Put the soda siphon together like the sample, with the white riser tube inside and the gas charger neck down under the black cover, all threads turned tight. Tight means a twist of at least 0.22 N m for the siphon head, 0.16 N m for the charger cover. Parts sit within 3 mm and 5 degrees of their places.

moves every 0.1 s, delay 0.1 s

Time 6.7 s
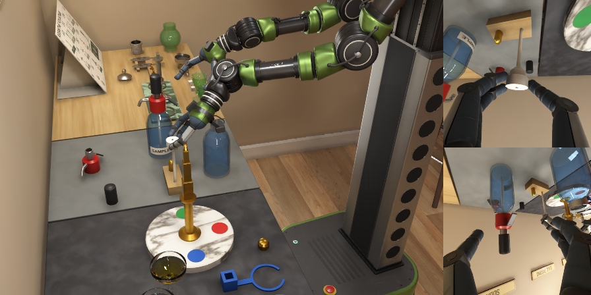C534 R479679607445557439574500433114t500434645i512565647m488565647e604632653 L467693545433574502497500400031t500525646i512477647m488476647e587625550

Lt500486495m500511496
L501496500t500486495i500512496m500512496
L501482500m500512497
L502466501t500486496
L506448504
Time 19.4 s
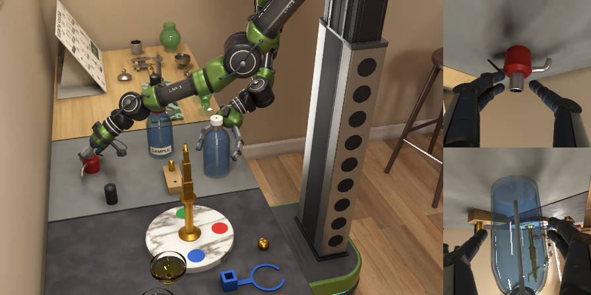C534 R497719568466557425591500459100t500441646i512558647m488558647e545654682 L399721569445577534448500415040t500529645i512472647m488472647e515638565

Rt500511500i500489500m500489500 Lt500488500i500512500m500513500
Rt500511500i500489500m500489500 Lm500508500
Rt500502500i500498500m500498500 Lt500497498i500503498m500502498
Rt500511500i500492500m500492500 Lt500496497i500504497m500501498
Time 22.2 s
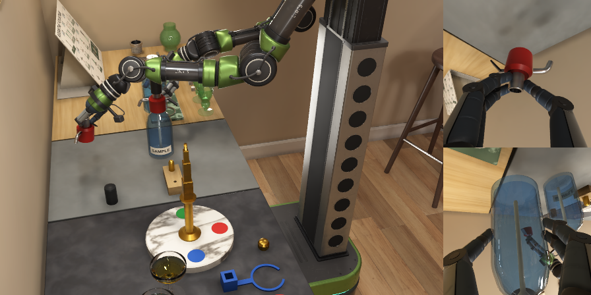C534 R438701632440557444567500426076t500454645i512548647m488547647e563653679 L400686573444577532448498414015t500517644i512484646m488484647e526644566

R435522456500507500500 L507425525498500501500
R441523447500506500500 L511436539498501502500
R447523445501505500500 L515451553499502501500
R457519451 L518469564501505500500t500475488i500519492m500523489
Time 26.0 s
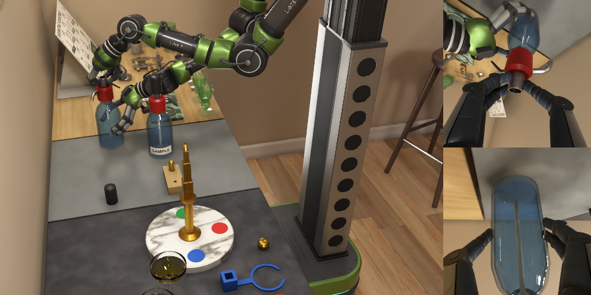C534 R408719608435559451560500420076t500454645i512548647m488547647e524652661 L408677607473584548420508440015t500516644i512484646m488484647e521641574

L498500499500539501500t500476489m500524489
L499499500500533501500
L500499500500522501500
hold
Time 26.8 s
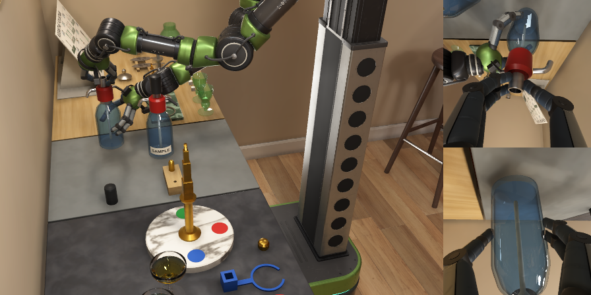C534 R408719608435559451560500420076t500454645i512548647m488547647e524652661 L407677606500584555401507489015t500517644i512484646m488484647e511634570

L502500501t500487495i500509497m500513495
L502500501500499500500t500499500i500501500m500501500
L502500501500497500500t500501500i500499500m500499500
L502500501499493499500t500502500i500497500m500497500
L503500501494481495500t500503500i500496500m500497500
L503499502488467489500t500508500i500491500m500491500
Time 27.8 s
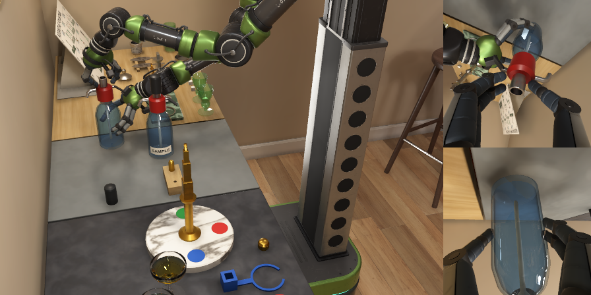C534 R408719608435559451560500420076t500454645i512548647m488547647e524652661 L408678607493591541418519445037t500528645i512473646m488474647e511633577

L500494498495431471500
L502495498500428477500
L505496498502425485500
L506496499502423492500
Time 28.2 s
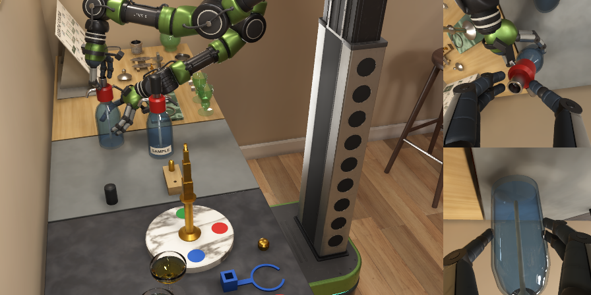C534 R408719608435559451560500420076t500454645i512548647m488547647e524652661 L407677607496595531495531405039t500529645i512472647m488473647e493612585

L507497499501421496500
L506497500500421498500
L506499501500421499500
L504499502499421499500
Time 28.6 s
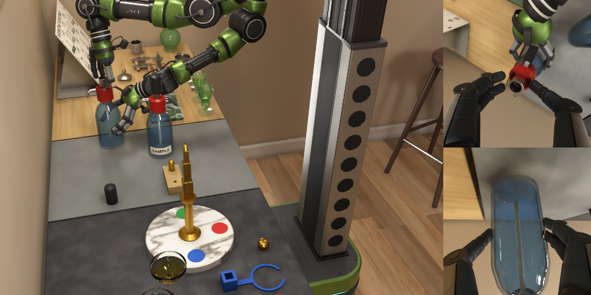C534 R408719608435559451560500420076t500454645i512548647m488547647e524652661 L408676607480595523562531428038t500529645i512473647m488473647e492610585

L504499502500420499500
L503499502500420499500
L503498502500420499500
L502498502500420499500
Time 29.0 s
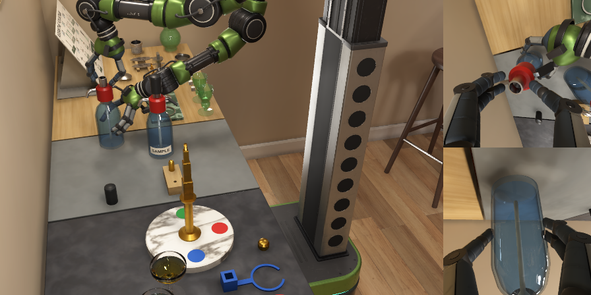C534 R408719608435559451560500420076t500454645i512548647m488547647e524652661 L408677608469595500595531500038t500529645i512473647m488473647e492610585

L501498502500420499500
L501499502501420500500
L500499501501420500500
L500499501501420500500
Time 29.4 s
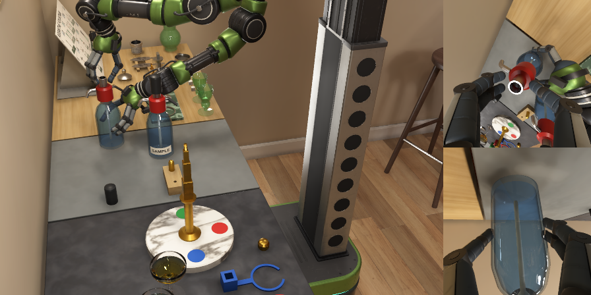C534 R408719608435559451560500420076t500454645i512548647m488547647e524652661 L407676608481595476562531573038t500529645i512473647m488473647e491608586

L499498500501420500500
L499498500500420500500
L499498499500420501500
L499499498500421501500
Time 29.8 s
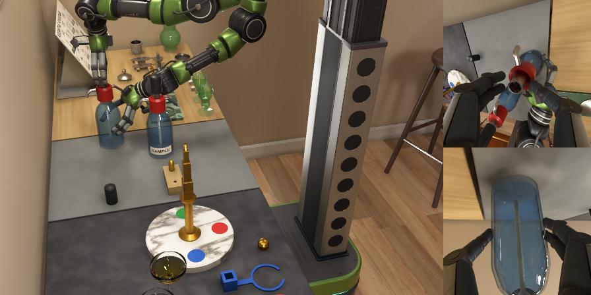C534 R408719608435559451560500420076t500454645i512548647m488547647e524652661 L407676608506595470484531594038t500529645i512473647m488473647e490607586

L500499498501430501500
L500499499501443501500
L500498499500462501500
L501498500500479501500
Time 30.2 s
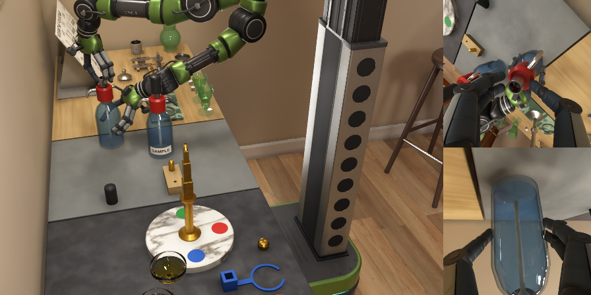C534 R408719608435559451560500420076t500454645i512548647m488547647e524652661 L406676608525595483422530555038t500529645i512473647m488473647e490606586

L502498500
hold
hold
hold
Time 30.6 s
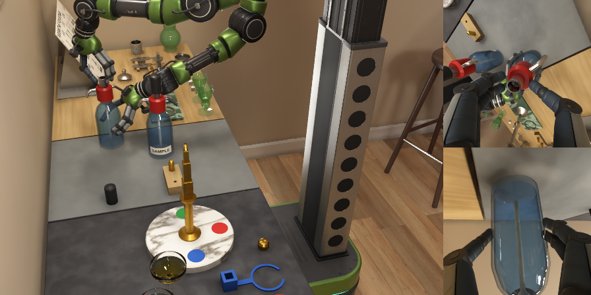C534 R408719608435559451560500420076t500454645i512548647m488547647e524652661 L406676608527595488413530540038t500529645i512473647m488473647e490606586

hold
hold
L504499499
L505498498
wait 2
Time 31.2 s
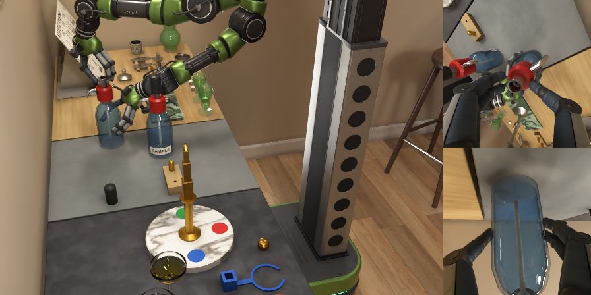C534 R408719608435559451560500420076t500454645i512548647m488547647e524652661 L407676608527595488413530540038t500529645i512473647m488473647e490607586

hold
hold
Lt500499501i500502500m500503500
Lt500491501i500511500m500511500
Lt500489501i500513500m500512500
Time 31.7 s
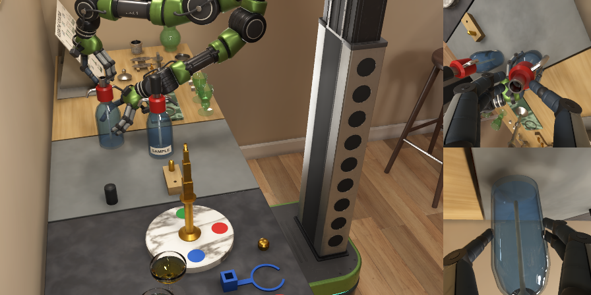C534 R408719608435559451560500420076t500454645i512548647m488547647e524652661 L407676608527595488413530540037t500528645i512474647m488474647e491608585

Lt500489500i500506500m500506500
Lt500497499i500505499m500505499
Lt500495497i500503498m500504498
Lt500490495i500509496m500510496
Lt500484493i500511495m500512495
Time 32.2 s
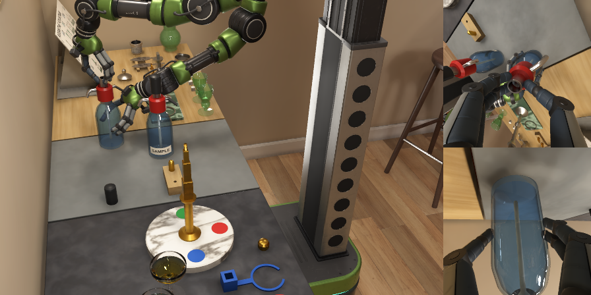C534 R408719608435559451560500420076t500454645i512548647m488547647e524652661 L407676608527595488413530540019t500519645i512484646m488483647e491608585

Lt500481492i500514495m500515494
L503498500500510500500t500479490i500516494m500517493
L503498501500524500500t500478490m500518492
L504498502500542500500
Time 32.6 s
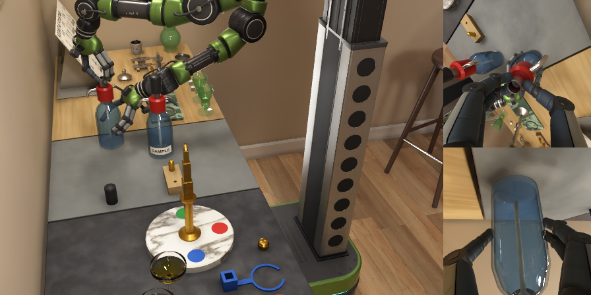C534 R408719608435559451560500420076t500454645i512548647m488547647e524652661 L407677608527595486415530544015t500517644i512485646m488484646e491608585

L505497502500558500500t500479491
L505498502500569500500
L506498501501574500500
L506498501501576500500
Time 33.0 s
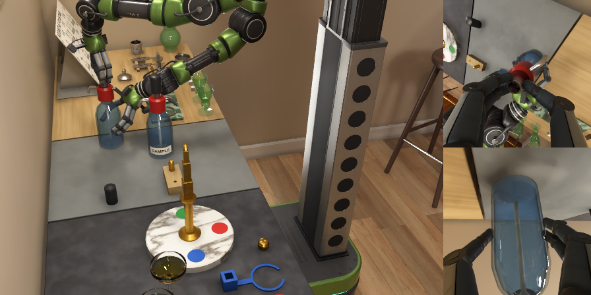C534 R408719608435559452560500420076t500455645i512548647m488547647e524652661 L407677608514595473455531584015t500517644i512485646m488484646e491608586

L506498500501577500500
L506498499501577500500
L505498498500577500500
L505498498500577500500
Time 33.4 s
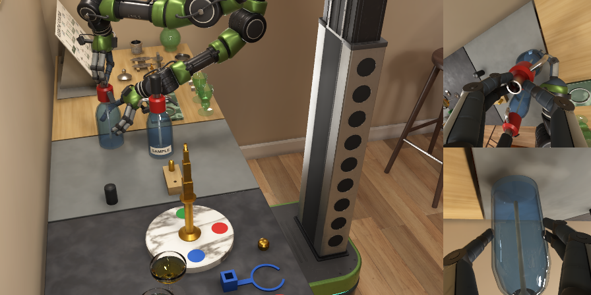C534 R408719608435559452560501420076t500455645i512548647m488547647e524652661 L408677608486595473541530586015t500517644i512485646m488484646e492610585

L505498497500577499500
L505498497500577499500t500480491
L505498496500577499500
L504498496500577499500
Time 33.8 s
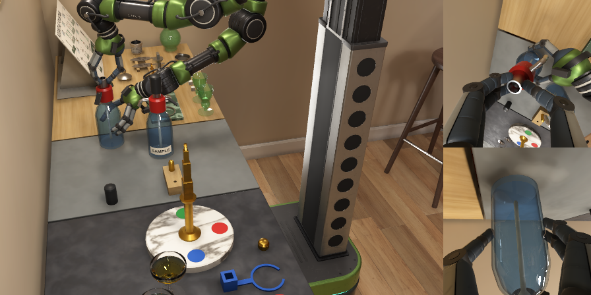C534 R408719608435559452560500420076t500455645i512548647m488547647e524652661 L408677607472595489588530536015t500517644i512485646m488484646e492610585

L503498496500577500500
L502498497500577500500
L502498497500577500500
L501498497499577500500
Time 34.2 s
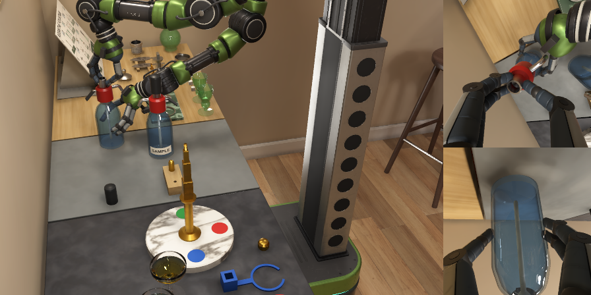C534 R408719608435559452560500420076t500454645i512548647m488547647e524652661 L408677607474595516581531451015t500517644i512485646m488484646e492610585

R502498500500499500500 L501498497499577500500
L500498498499577500500
L500497498499578500500
L499497499499578500500
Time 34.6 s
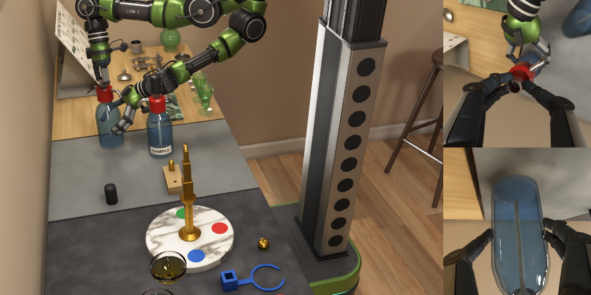C534 R408719608436559451560500420076t500454645i512548647m488547647e524652661 L408677607491595529528531409015t500517644i512485646m488484646e492610585

L499498499500578501500
L499498500500577501500
L499498501500577501500
L499498501500577501500
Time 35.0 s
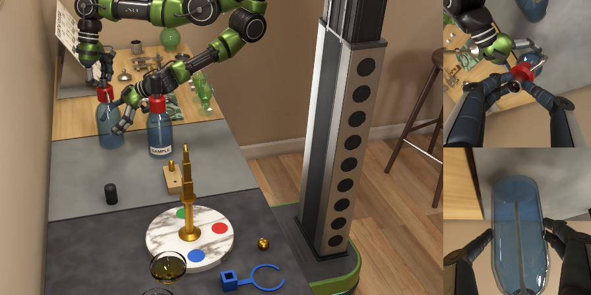C534 R408719608436559451561500420076t500454645i512548647m488547647e524652661 L407677607516595526450531419015t500517644i512485646m488484646e491608585

L500498502500576501500t500481492i500516493m500519492
L500498502500570501500
L500498502500561501500
L501498501500543501500
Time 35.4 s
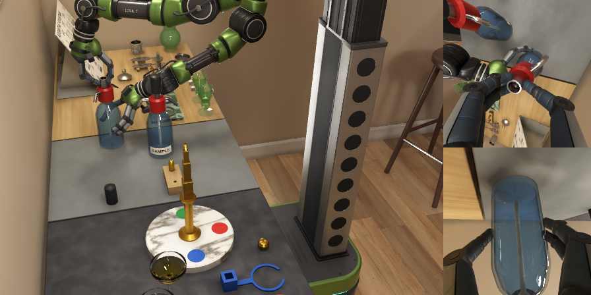C534 R408719608436559451561500420076t500454645i512548647m488547647e525652661 L407677607530595506407531479015t500517644i512485646m488484646e491607585

L501497500501525501500
hold
hold
L503498499500501500500
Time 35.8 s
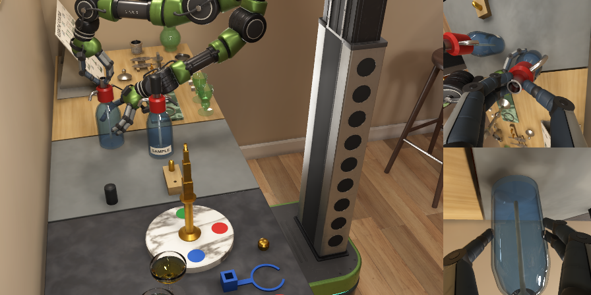C534 R408719608436559451561500420076t500454645i512548647m488547647e524652661 L407677607530596498405530507015t500517644i512485646m488484646e491608586

L503498499
Lt500483493i500514494m500517493
Lt500492497i500507497m500508497
L503497499500499500500t500501500i500499500m500499500
L503497499500497500500t500502500i500498500m500498500
L503498499500495500500t500502500i500497500m500497500
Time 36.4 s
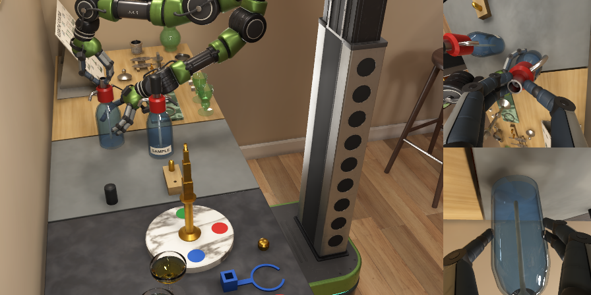C534 R408719608436559451561500420076t500454645i512548647m488547647e524652661 L407677607530596498405530507018t500519644i512484646m488483646e491608585

L503498498500484500500t500503500i500496500m500496500
L503499498500469500500t500508500i500490500m500491500
L504499497500452500500
L504499496500439500500t500505501
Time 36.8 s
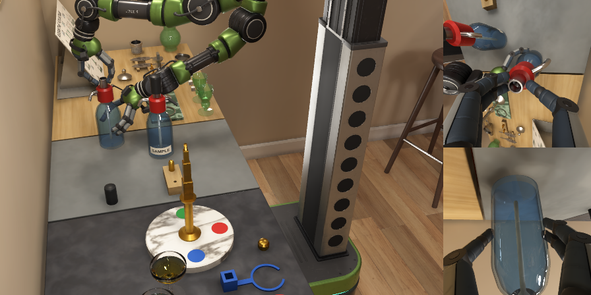C534 R408719608436559451561500421076t500454645i512548647m488547647e524652661 L407677607530595504405530488030t500525644i512477646m488477646e491608585

L504498496500430500500i500497501
L504498496500426500500
L504498497500424500500
L505498498499424500500
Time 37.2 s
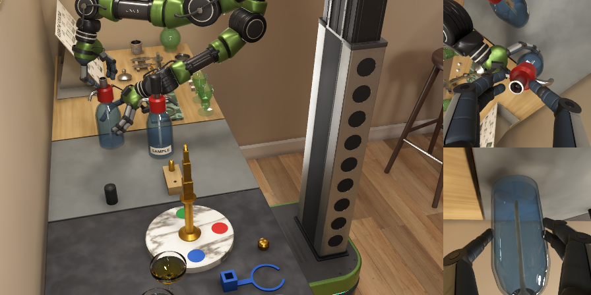C534 R408719608436559451561500421076t500454645i512548647m488547647e524652661 L408677607517595526446531422038t500528645i512473647m488473646e491609585

L505498498499424500500
L506498499499424500500
L506499499499424500500
L506499500499424500500
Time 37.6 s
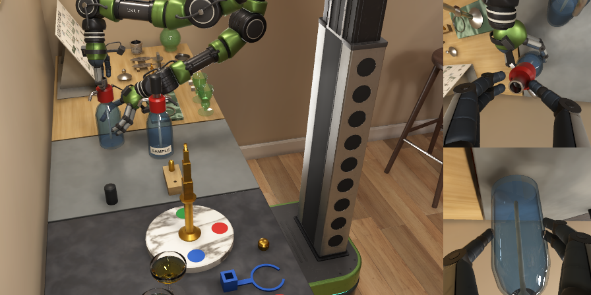C534 R408719608436559451561500421076t500454645i512548647m488547647e524652661 L408677607493595530522531407038t500528645i512473647m488473646e492610585

L505499500500424499500
L505499501500424499500
L504499501500424499500
L504499502500424499500
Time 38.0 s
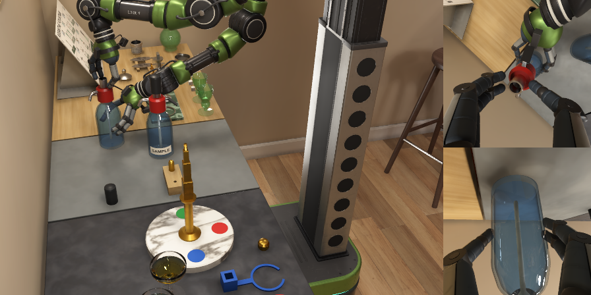C534 R408719608436559451561500421076t500454645i512548647m488547647e524652661 L408677607475595518578531445038t500528645i512473647m488473646e492611585

L504498502500424499500
L503498502500424499500
L503498502500423499500
L502499502500423499500
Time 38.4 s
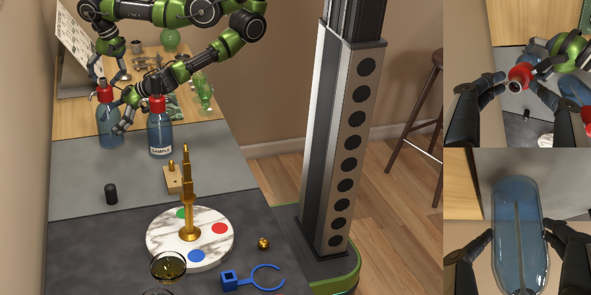C534 R408719608436559451561500421076t500454645i512548647m488547647e524652661 L408677608470595494593530519038t500528645i512473647m488473646e492610585

L501499502500423500500
L500498502500424500500
L500498501501424500500
L499498501501424500500
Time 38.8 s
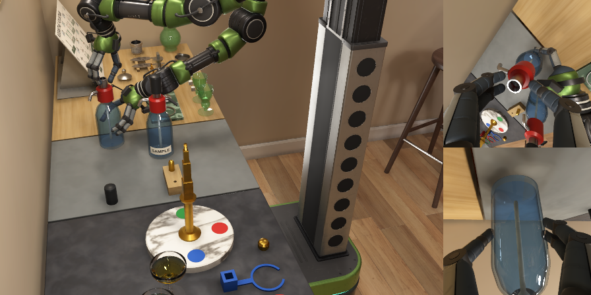C534 R408719608436559451561500421076t500454645i512548647m488547647e524652661 L408677608485595473548531582038t500528645i512473647m488473646e492609586

L499499500501424500500
L499499499500424500500
L499499499500424501500
L499499498500424501500
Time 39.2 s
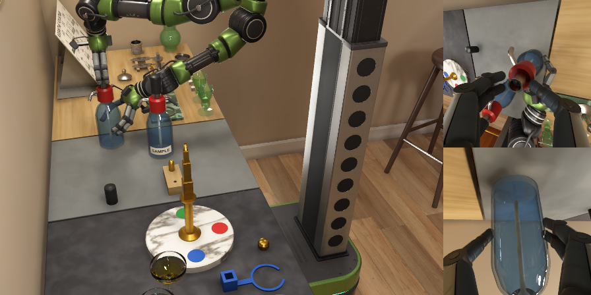C534 R408719608436559451561500421076t500454645i512548647m488547647e524652661 L407677608510595471472531591038t500528645i512473647m488473646e491607586

Rt500529496i500474496m500475496 L499498499501432501500
L500498499501444501500
L501498499500462501500
L501499499500478501500
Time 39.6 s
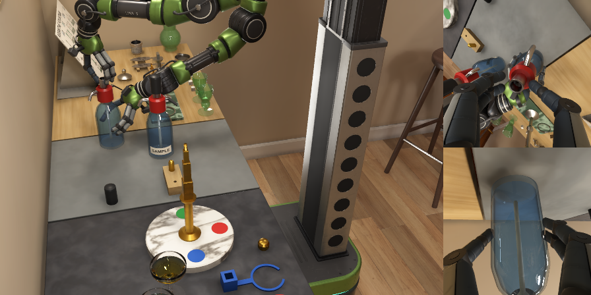C534 R408719608436559451561500421076t500454645i512547646m488546647e524652661 L407677608526595484419530551038t500528645i512473647m488473646e490607586

hold
hold
hold
L503498500
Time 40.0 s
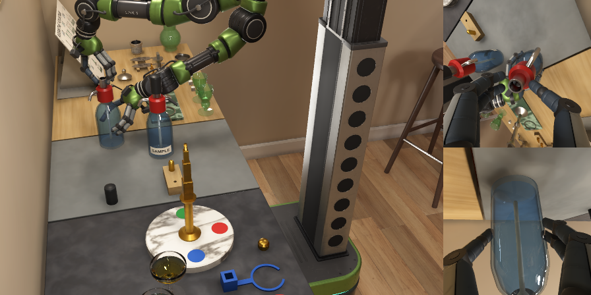C534 R408719608436559451561500421076t500454645i512547646m488546646e524652661 L407677608527595488413530539038t500528645i512473647m488473646e490607586

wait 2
Lt500498500i500502500m500501500
Lt500490500i500511500m500510500
Lt500488500i500513500m500511500
Lt500495500i500504500m500505500
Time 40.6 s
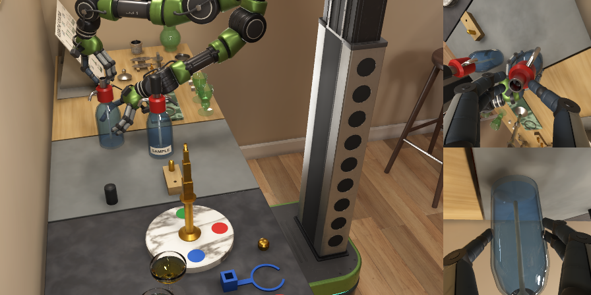C534 R408719608436559451561500421076t500454645i512547646m488546646e524652661 L407677608527595488413530539033t500525645i512475647m488475646e491607586

Lt500492497i500506497m500505498
Lt500485493i500511495m500510496
R501498500 L503499499500501500500t500479490i500517493m500515494
L503498499500510500500t500478489i500518493m500516494
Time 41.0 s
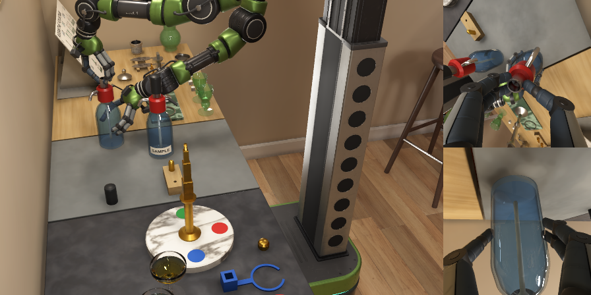C534 R408719608436559451561500421076t500454645i512547646m488546646e524652661 L407677608527595488413530540017t500517644i512483646m488483645e491607586

L503498500500524500500t500482492i500515494m500513495
L504498501500542500500t500485494i500514495m500512496
L505498502500558500500t500482493i500516494m500514495
L506498502500569500500t500479491i500518493m500517494
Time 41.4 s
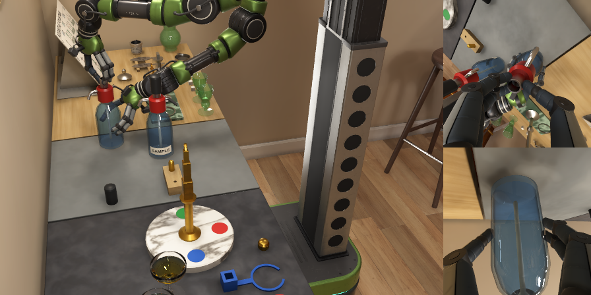C534 R408719608435559451561501420076t500454645i512547646m488546646e524652661 L407677608521595478433530568016t500517644i512483646m488484645e491608586

L506498501500574500500t500477489i500519492m500518492
L506498500501577500500
L506498499501577500500
L506498499501577500500
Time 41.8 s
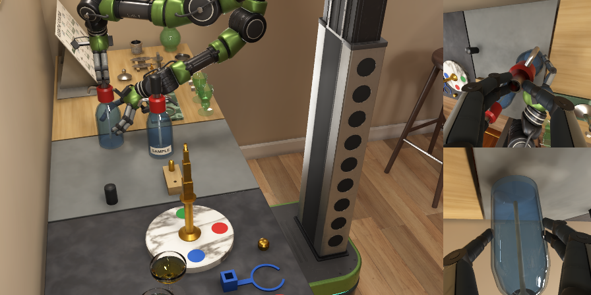C534 R408719608435559451561501420076t500454645i512547646m488547646e524652661 L408677608499595470503530595015t500516644i512484646m488484645e492609586

L505498499501577500500
L505498498500577500500t500481492i500516494m500514494
L505498497500577500500t500485494i500513495m500511495
L505498497500577499500
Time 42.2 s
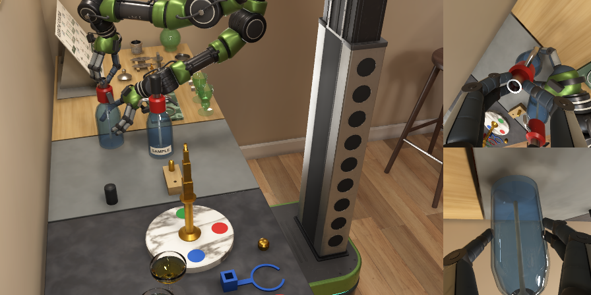C534 R408719608435559451561501420076t500454645i512547646m488546646e524652661 L408677608478595478566531569015t500517644i512484646m488484645e492610585

L505498497500577499500
L504498497500577499500
L503498496500577500500
L502498496500577500500
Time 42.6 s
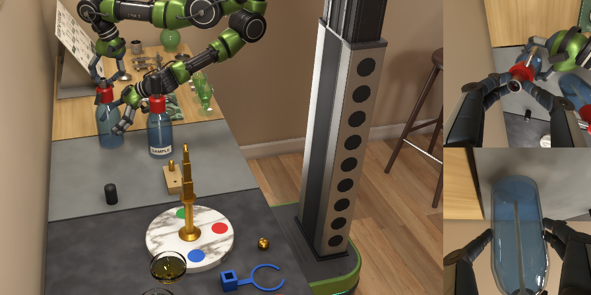C534 R408719608436559451561500420076t500454645i512547646m488546646e524652661 L408677607470595501595530497016t500517644i512484646m488484645e492611585

L502498496499577500500
L501498497499577500500
L501498497499577500500
L500498498499577500500
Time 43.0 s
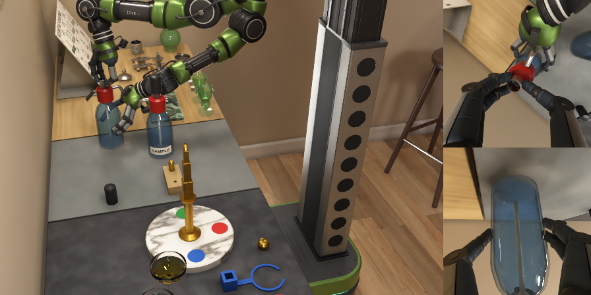C534 R408719608436559451561500420076t500454645i512547646m488546646e524652661 L408677607480595523562531428016t500517644i512484646m488484645e492610585

L500498498500577500500
L499498499500578500500
L499498499500578500500i500514495m500513495
L499498500500577501500t500482492i500516493m500515494
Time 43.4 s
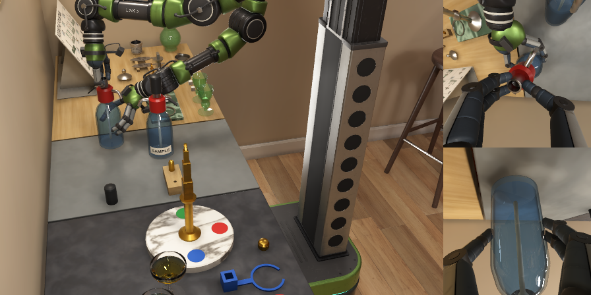C534 R408719608436559451561500420076t500454645i512547646m488546646e524652661 L407677607508595530478531407016t500517644i512483646m488484645e491608585

L499498501500577501500t500484494i500514494m500513495
L500498502500577501500t500482493i500516494m500515494
L500498502500577501500t500480491i500518492m500517493
L501499502500570501500t500478490i500519492m500518492
